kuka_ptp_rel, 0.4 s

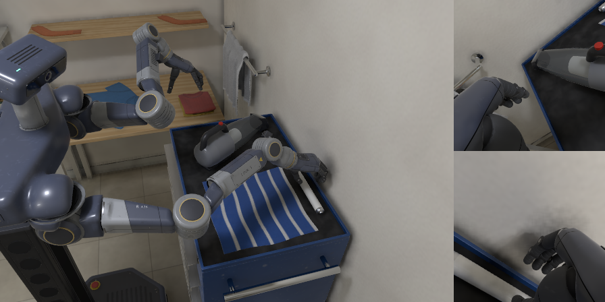R joints 6 86 -73 36 44 -51 38, 797 -88 1026, 27 0 -96, 96 0 27, 44, tips 15 17 124, 21 76 126, 4 76 125, -12 77 122, -28 79 110. L joints -25 108 60 98 -76 -107 -70, 463 333 1178, 0 0 -100, -100 1 0, 96, tips 15 12 123, 21 -106 124, 4 -106 125, -13 -107 122, -28 -104 102. Torso joints 564. Base. Camera 324 -809 1826, 20 74 -64, 97 -25 0

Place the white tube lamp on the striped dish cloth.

R: PTP_REL {A1 0.00, A2 -0.56, A3 -0.13, A4 0.12, A5 -0.48, A6 0.38, A7 0.43}
R: GRIP(44.2)
